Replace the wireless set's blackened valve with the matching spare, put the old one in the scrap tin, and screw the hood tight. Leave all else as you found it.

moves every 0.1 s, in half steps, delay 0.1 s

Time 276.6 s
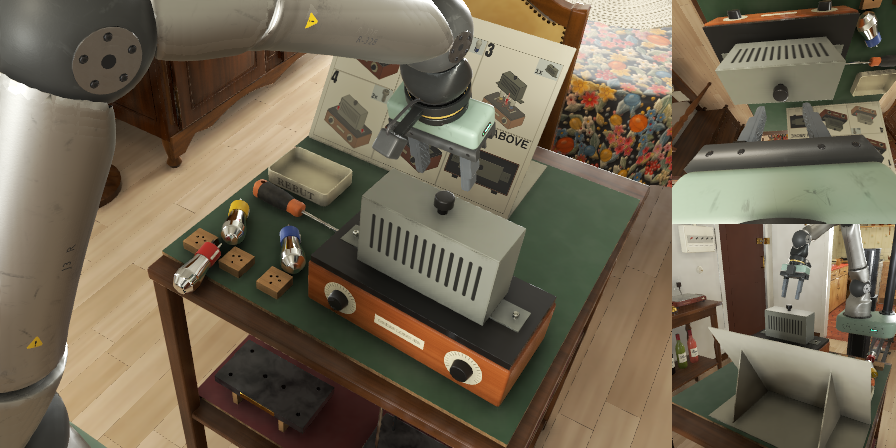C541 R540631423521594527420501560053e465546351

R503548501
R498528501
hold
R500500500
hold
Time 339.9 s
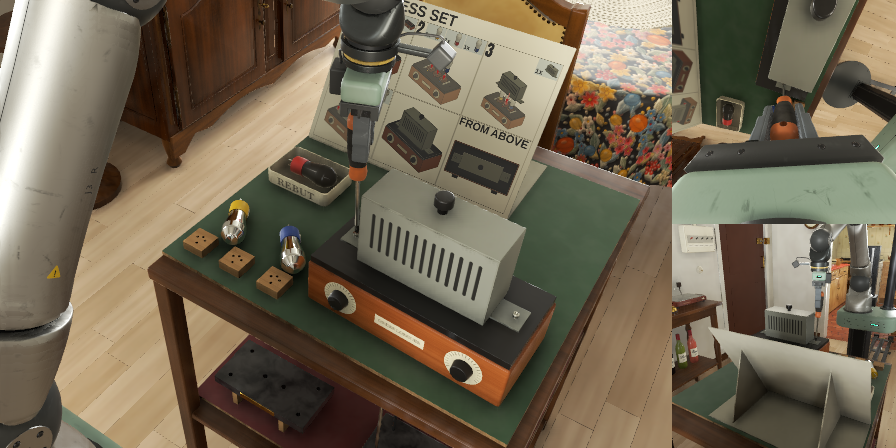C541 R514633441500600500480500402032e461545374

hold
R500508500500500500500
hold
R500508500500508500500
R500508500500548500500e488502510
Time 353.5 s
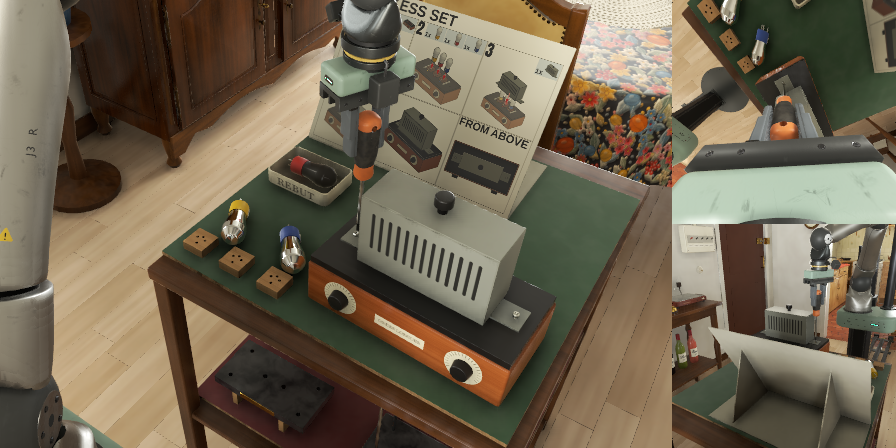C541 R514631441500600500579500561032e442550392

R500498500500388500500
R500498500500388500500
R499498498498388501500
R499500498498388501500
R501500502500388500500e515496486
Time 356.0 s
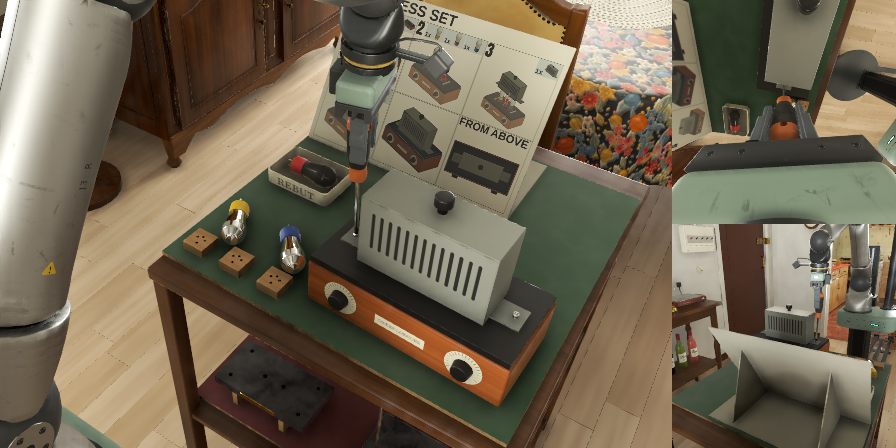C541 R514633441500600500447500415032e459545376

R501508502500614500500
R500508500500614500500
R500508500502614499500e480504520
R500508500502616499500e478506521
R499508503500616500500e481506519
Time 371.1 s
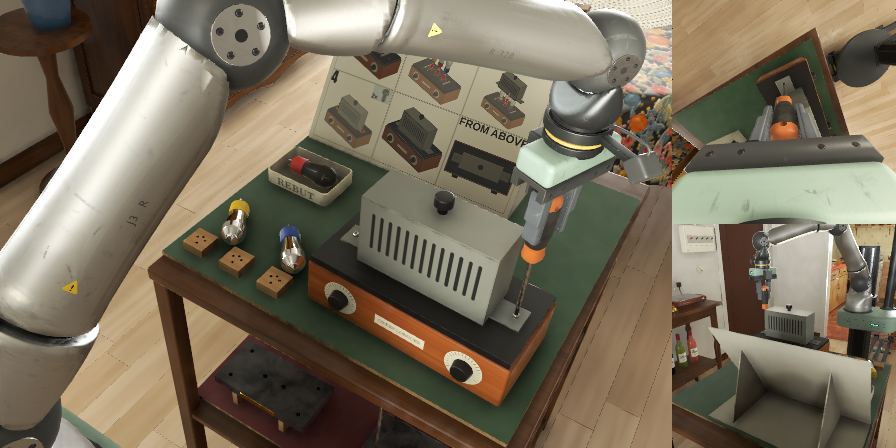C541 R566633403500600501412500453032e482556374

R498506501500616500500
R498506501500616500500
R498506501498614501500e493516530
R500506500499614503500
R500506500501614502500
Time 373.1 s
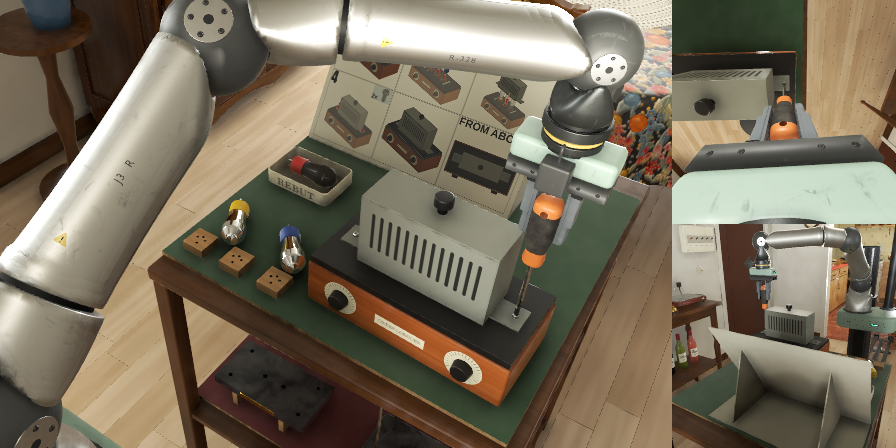C541 R566633403500600500581500441032e475573401

R498486501500456500500e501492494
R500494500500410500500e500482486
R502498499500392500500
R500500500500388500500
R498498501500388500500
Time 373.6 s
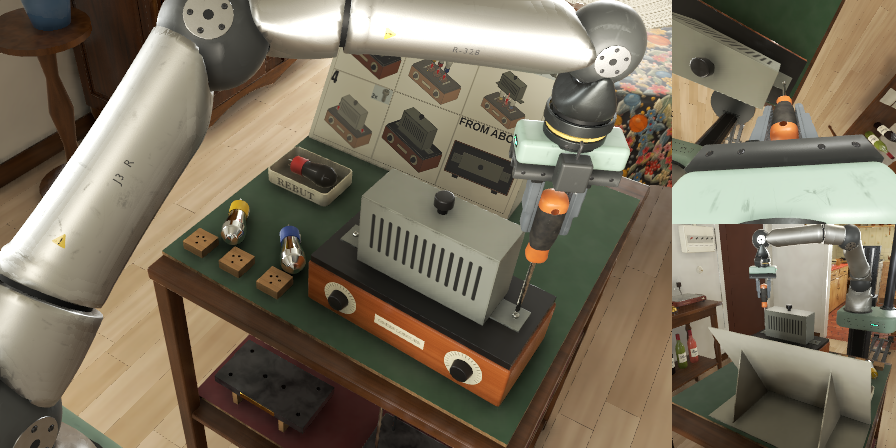C541 R566631403500600500600500501032e475570399

R499498498500388500500e502480477
R500500500501388502500
R500500500501388502500
R502498499502388499500
R499498498502388499500e503482479
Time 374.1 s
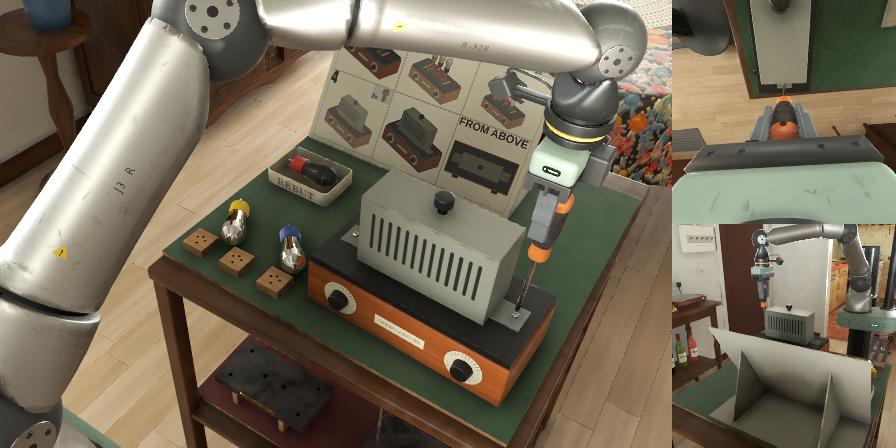C541 R566631403500600500536500593032e477563390

R500500500500388500500
R500500500500388500500
R500498500500388500500
R500498500500388500500
R500500500500388500500e506490480
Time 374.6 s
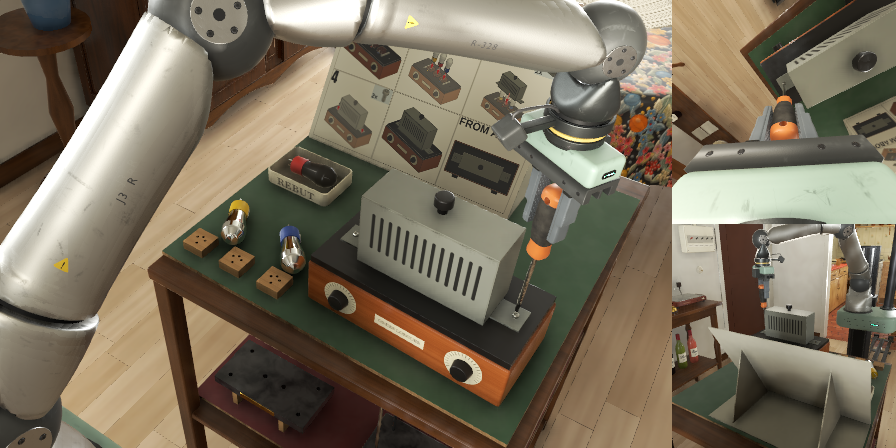C541 R566631403500600500434500575032e479559383

R502500499500390500500
R500500500500388500500
R500500500502388499500
R500500500503388501500
R501498502500388500500e510494482
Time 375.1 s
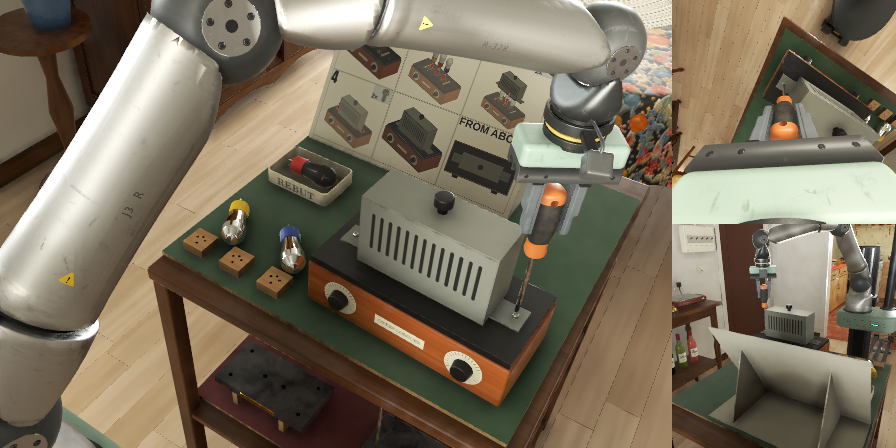C541 R566631403499600500403500478032e481556376

R501502502500388500500
R499508503500396500500
R501512497502436499500
R499514498502478499500
R498508501
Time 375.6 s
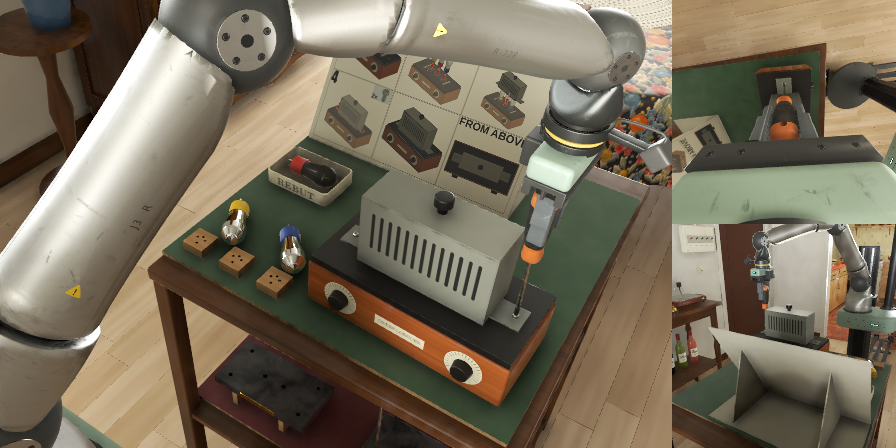C541 R566633403500600500441500419032e483555373

hold
hold
hold
R500506500501548502500
R500506500501596502500
R498506501498614501500e490510533
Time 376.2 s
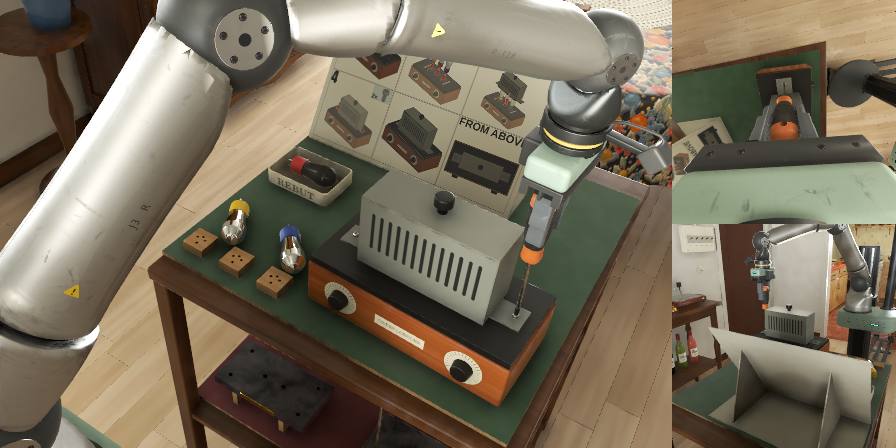C541 R566633403500600501424500435032e482556374

R498506501498616501500
R498506501498614501500
R500506500500614500500
R498506501500614500500
R498506501498616501500e492516531
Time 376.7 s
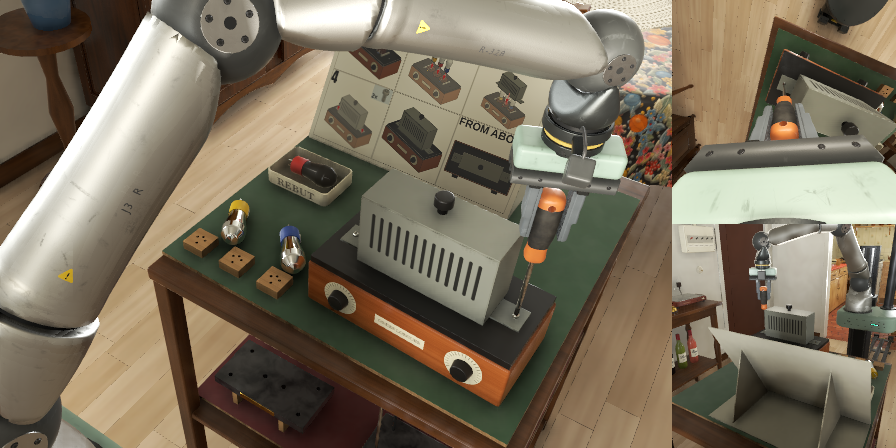C541 R566633403500600500407500537032e479558381

R498506501499616503500
R498506501500614500500
R498506501500614500500e492518531
R498506501500616500500
R499506503498616501500
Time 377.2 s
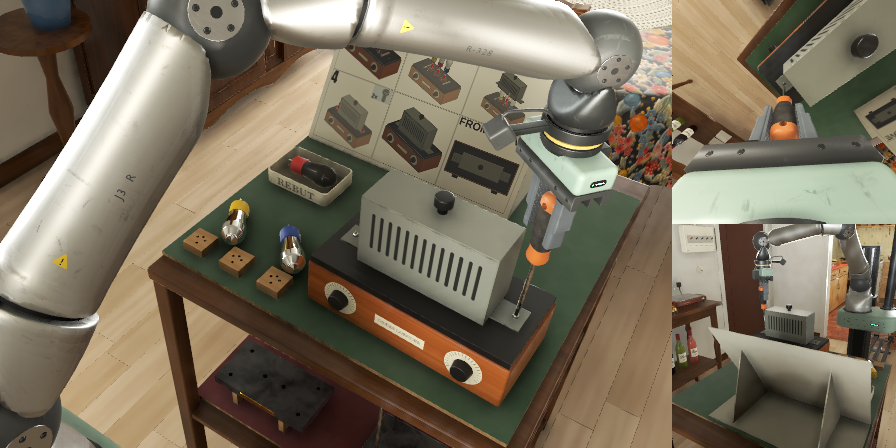C541 R566633403500600500489500599032e477562389

R499506503498614501500
R499506503501614502500e496524531
R498506501500614500500
R499506503498614501500
R499506503500614500500
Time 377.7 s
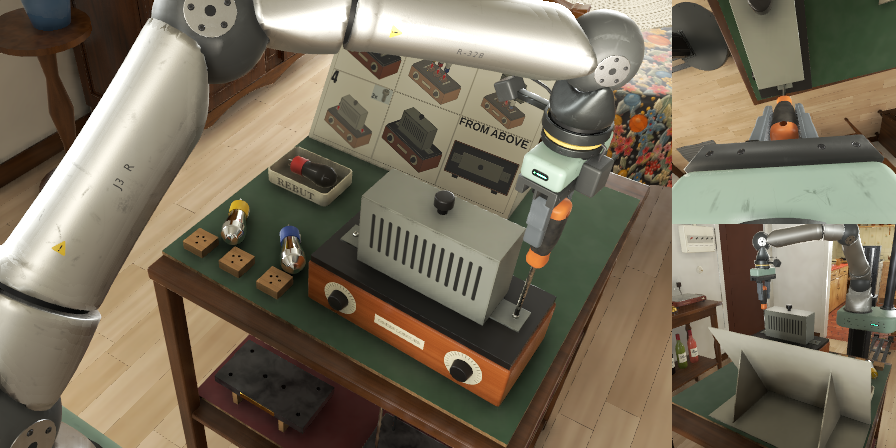C541 R565633403500600500583500556032e476568396

R498506501500616500500e497528528
R499506503500616500500
R499506503498614501500
R501506502498606501500
R498496501500566500500
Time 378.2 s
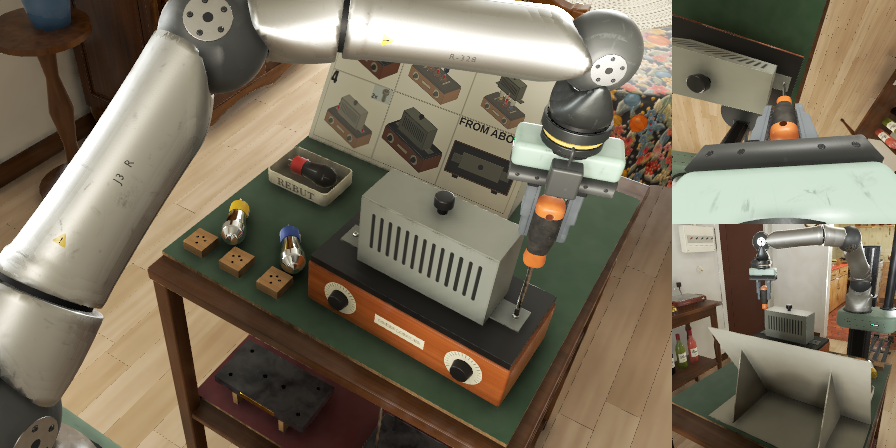C541 R566633403500600500593500463032e475573401

R498486501500516500500
R498486501500458500500e501492494
R500494500500410500500e503484486
R500498500500392500500
R500498500500388500500
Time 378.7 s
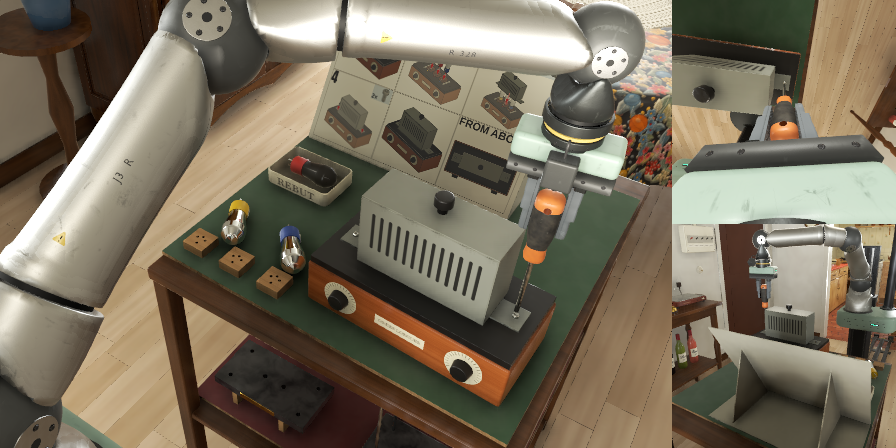C541 R565631403500600500598500480032e475571399

R500498500500388500500e503478479
R500498500501388502500
R499500498501388502500
R501500497502388499500e502480477
R500500500502388499500
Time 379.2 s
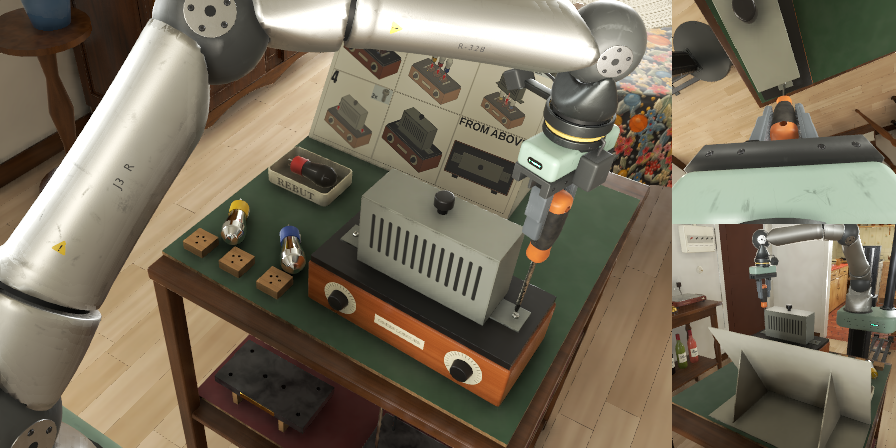C541 R565631403499600500564500577032e476564392

R498498501500388500500
R502498499500388500500
R500500500500388500500
R500500500500390500500e506488480
R500500500500390500500
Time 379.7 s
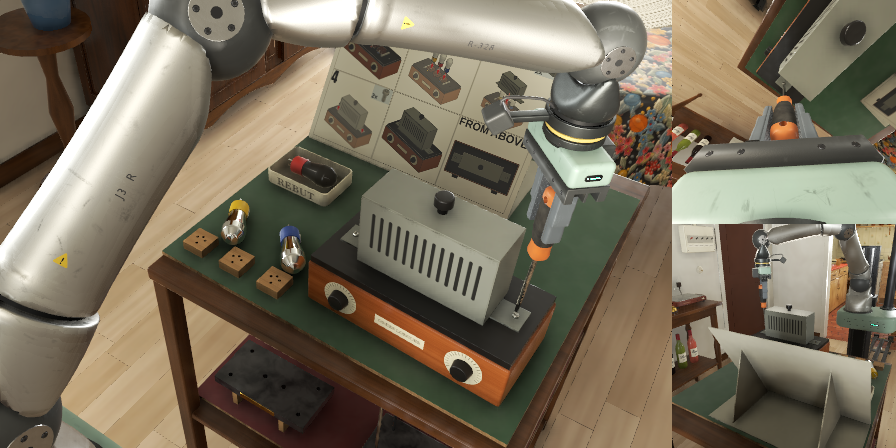C541 R565631403500600500462500592032e478560385

R500498500500388500500
R502498499502388499500
R502500499502388499500e508490479
R500500500500388500500
R499500503500388500500
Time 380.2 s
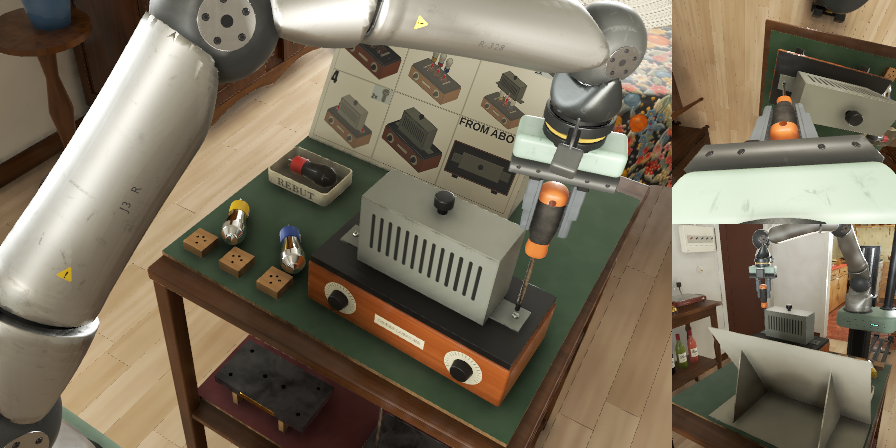C541 R566631403500600500401500510032e480557379

R502500499500388500500
R500502500500388500500
R501506502500396500500
R500512500502436499500
R500514500503478501500e501502502
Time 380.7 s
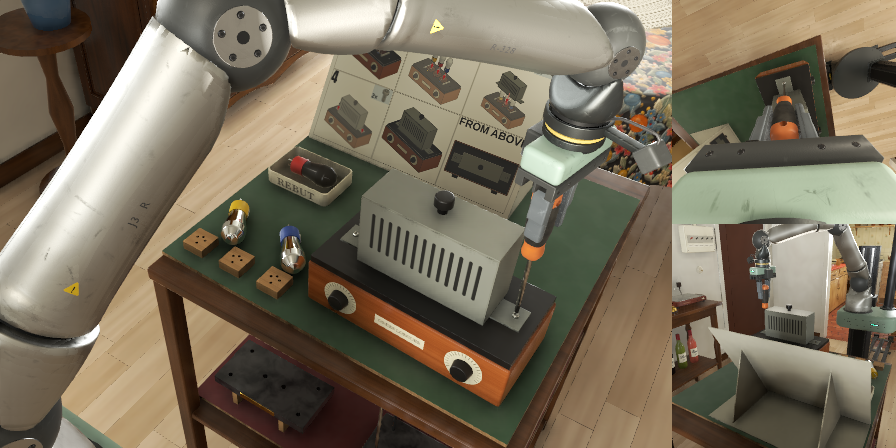C541 R566632403500600500438500421032e483555373

R498508501
hold
hold
hold
R500506500500550500500
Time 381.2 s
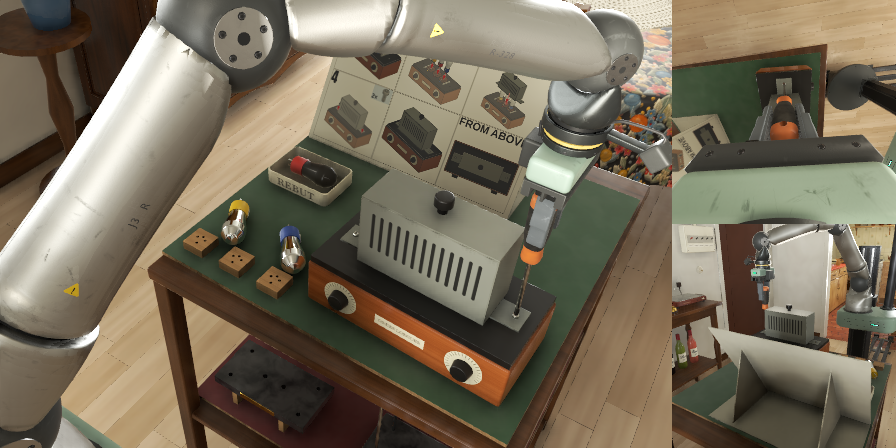C541 R566633403500600500442500419032e482556373

R500506500500598500500
R500506500498612501500
R500506500499614503500
R498506501500614500500e491510530
R498506501500614500500
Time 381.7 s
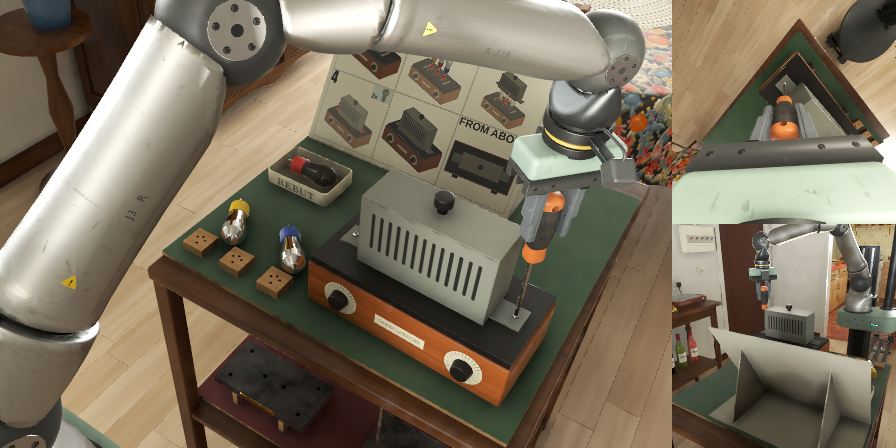C541 R566633403500600501400500495032e480557379

R498506501498616501500
R498506501500616500500
R498506501500614500500
R498506501498614501500e493520533
R499506503499614503500
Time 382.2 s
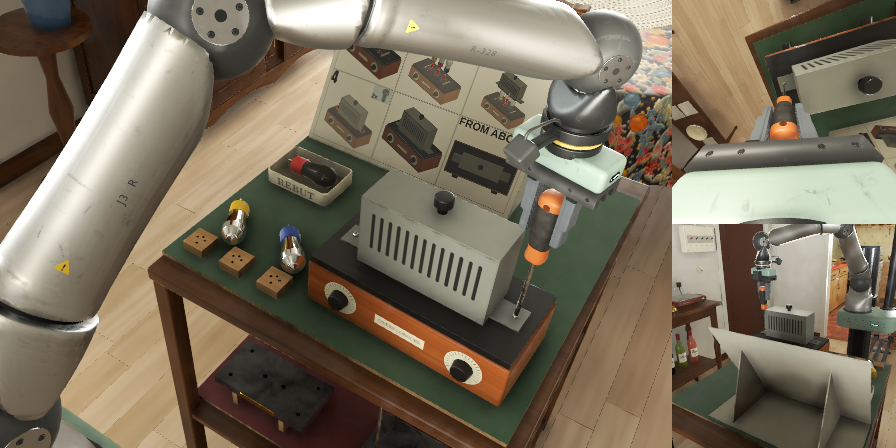C541 R566633403500600500448500586032e478561386

R498506501500616500500
R498506501500616500500
R499506503500614500500e494522532
R499506503498614501500
R499506503498614501500
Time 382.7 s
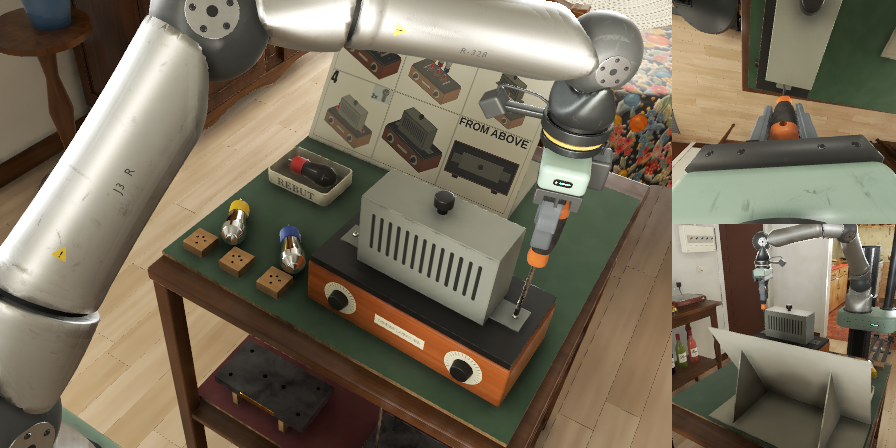C541 R566633403500600500551500586032e476565393

R498506501500614500500e495526529
R498506501500616500500
R499506503498616501500
R501506502498614501500
R501506502500614500500e498530527
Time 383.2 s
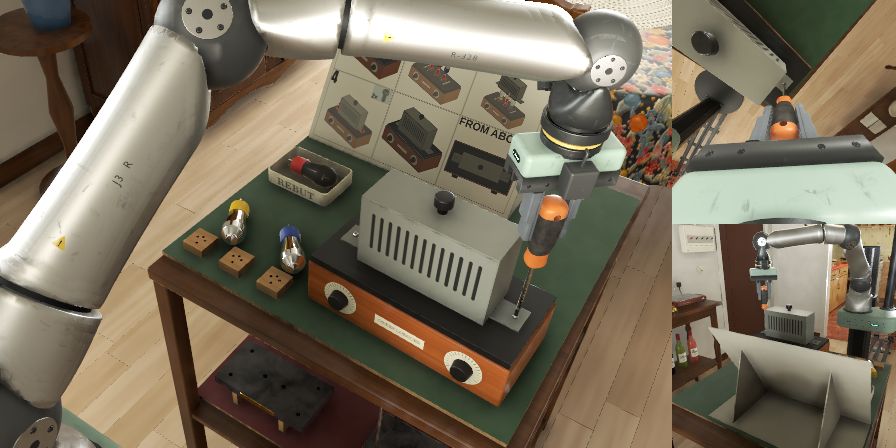C541 R566633403500600500600500494032e476572399

R499504503500606500500
R499496503498566501500
R498486501500516500500
R498486501500458500500
R500494500500412500500
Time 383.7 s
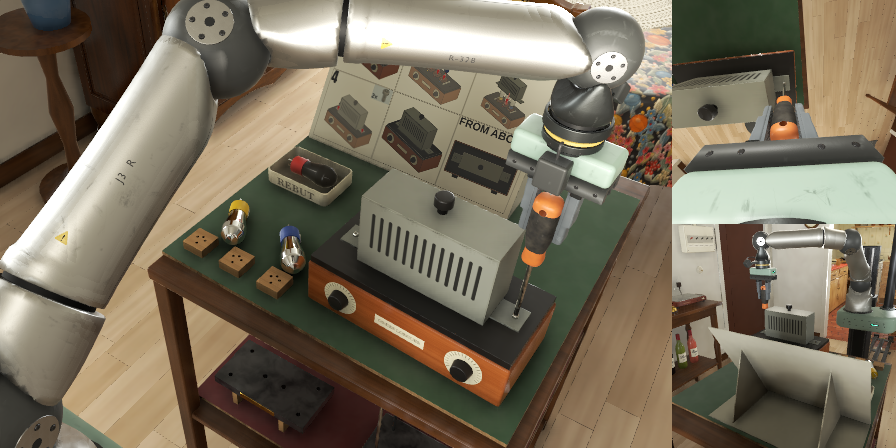C541 R565631403500600500583500444032e475573401

R500498500500392500500e501478483
R499498498500388500500
R500500500500388500500
R499500498501388502500
R499498498501388502500e502480477
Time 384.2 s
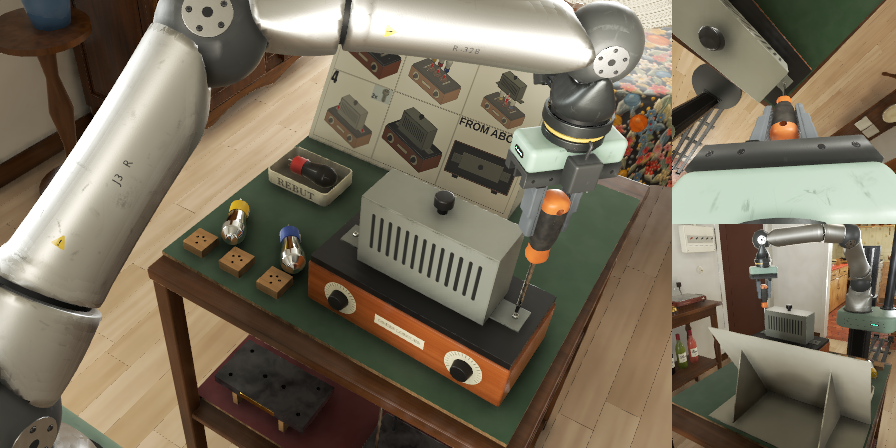C541 R565631403500600500594500533032e476568397

R500498500502388499500
R500500500502388499500
R499498498500388500500
R502500499500388500500e506488480
R500500500500388500500
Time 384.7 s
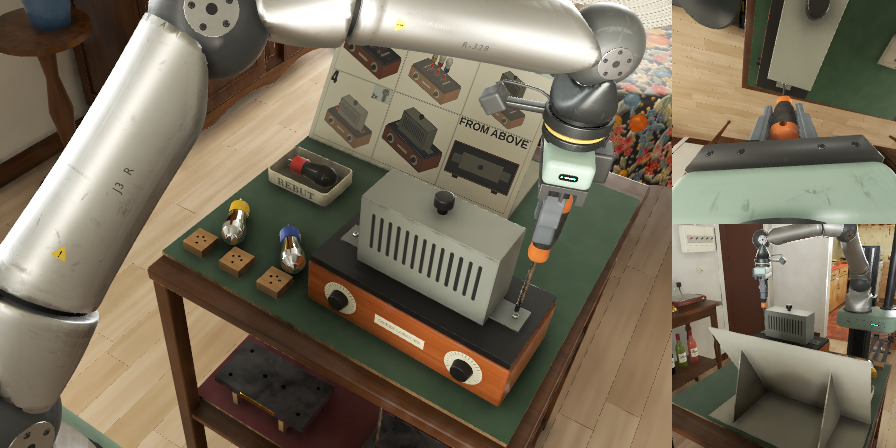C541 R565631403500600500515500599032e477562389

R500498500500388500500
R500498500500388500500
R503500501500388500500
R502500499500388500500e508490479
R500500500502388499500
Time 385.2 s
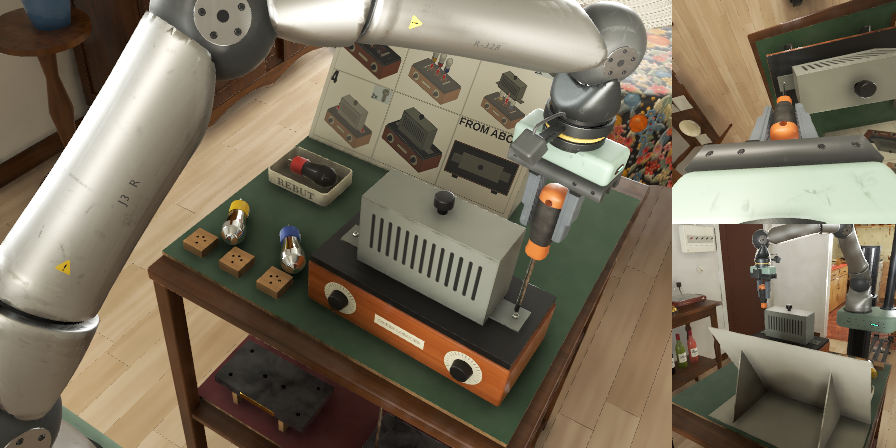C541 R566631403499600500420500560032e479558382

R498500501502388499500
R500498500500388500500
R503500501500388500500e510496482
R501502502500388500500
R500506500500396500500
